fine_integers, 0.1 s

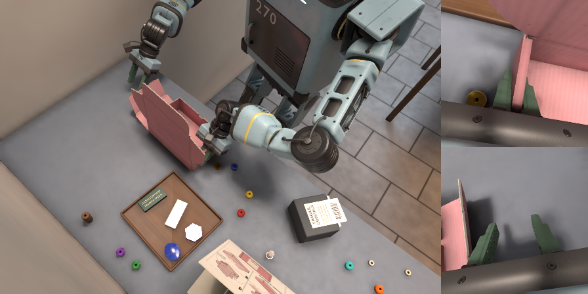R 463 -271 64, 56 11 -82, 18 -98 -1, 48. L 434 117 27, 56 9 -83, 15 -99 0, 10. Base. Camera 747 522 976, -36 -37 -86, -80 59 8
46298,-27053,6382,-29290,-2574,-9233,4828,43380,11667,2664,-29490,-2289,-9097,966,0,0,0

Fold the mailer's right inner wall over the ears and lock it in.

46311,-26345,3180,-29288,-2568,-9287,4828,43393,11778,2471,-29418,-2240,-9323,901,-15,2,0
